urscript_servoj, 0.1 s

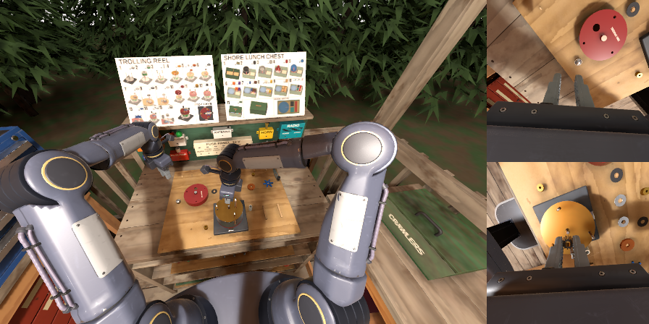R joints -9 36 31 101 -36 59 -18, 415 0 171, 3 10 -99, 97 -25 0, 15. L joints 1 38 1 71 -22 72 -33, 565 263 184, 0 0 -100, -64 -77 0, 21. Torso joints 566. Base. Camera 54 -10 723, 71 -10 -70, -14 -99 0
servoj([-0.1598, 0.6340, 0.5366, 1.7685, -0.6233, 1.0377, -0.3099]) # right
rq_move(220) # right
servoj([0.0236, 0.6640, 0.0245, 1.2456, -0.3883, 1.2524, -0.5772]) # left
rq_move(205) # left
set_torso([0.566])
set_base([0.000, 0.000, 0.0000])

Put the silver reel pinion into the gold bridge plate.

servoj([-0.1625, 0.6791, 0.5009, 1.8102, -0.6685, 0.9526, -0.2784]) # right
rq_move(255) # right
servoj([0.0235, 0.6630, 0.0245, 1.2471, -0.3884, 1.2515, -0.5768]) # left
set_base([0.000, 0.000, 0.0002])
